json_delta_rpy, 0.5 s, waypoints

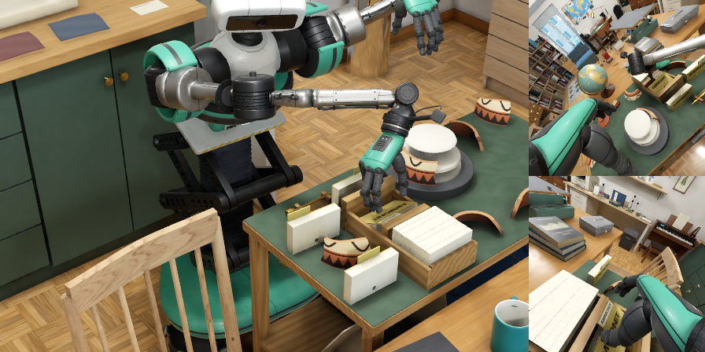R 672 9 118, 27 2 -96, 15 -99 3, 70, tips 15 4 124, 23 89 126, 6 89 125, -10 40 66, -21 39 60. L 427 252 323, 0 0 -100, -100 8 0, 96, tips 15 12 123, 21 -106 124, 4 -106 125, -13 -107 122, -28 -104 102. Base. Camera 1819 -1005 1235, -70 43 -57, 53 85 -2

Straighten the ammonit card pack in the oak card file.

{"right": {"position": {"x": 5.5, "y": -0.2, "z": -1.1}, "rotation": {"roll": 1.1, "pitch": -0.8, "yaw": -3.1}, "thumb": {"thumb_x": 0.0, "thumb_y": -1.0, "thumb_z": 0.0}, "index": {"index_x": -0.5, "index_y": 2.0, "index_z": 0.0}, "middle": {"middle_x": -0.5, "middle_y": -2.5, "middle_z": -0.5}, "ring": {"ring_x": 0.0, "ring_y": 0.0, "ring_z": 0.2}, "little": {"little_x": -0.1, "little_y": -0.1, "little_z": -0.4}}, "left": {"position": {"x": 0.0, "y": 0.0, "z": -0.1}}, "base": {"forward": 0.1, "left": -0.1, "turn_left": 0.0}}
